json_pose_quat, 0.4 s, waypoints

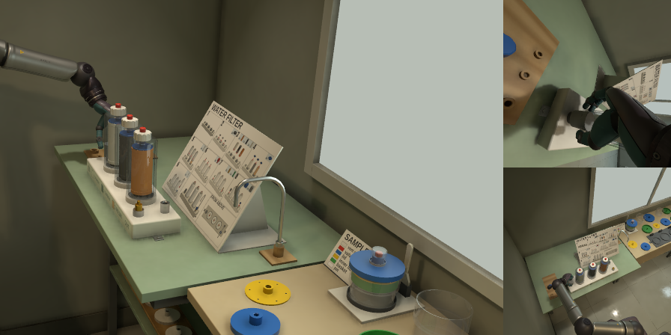R 598 203 89, -25 -43 -87, 93 -36 -9, 44, tips 14 17 124, 24 76 125, 6 77 125, -10 42 57, -22 41 51. Base. Camera 89 -1597 744, 46 82 -35, 89 -46 8
{"arm": {"position": [0.598, 0.203, 0.089], "rotation": [0.106, 0.790, 0.557, -0.232], "gripper": 0.044, "thumb": [0.014, 0.017, 0.124], "index": [0.024, 0.076, 0.125], "middle": [0.006, 0.077, 0.125], "ring": [-0.010, 0.042, 0.057], "little": [-0.022, 0.041, 0.051]}, "base": [0.000, 0.000, 0.000]}

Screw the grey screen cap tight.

{"arm": {"position": [0.595, 0.203, 0.088], "rotation": [0.148, 0.393, 0.880, -0.221], "gripper": 0.059, "thumb": [0.015, 0.010, 0.124], "index": [0.024, 0.083, 0.125], "middle": [0.006, 0.084, 0.125], "ring": [-0.010, 0.041, 0.064], "little": [-0.022, 0.040, 0.056]}}
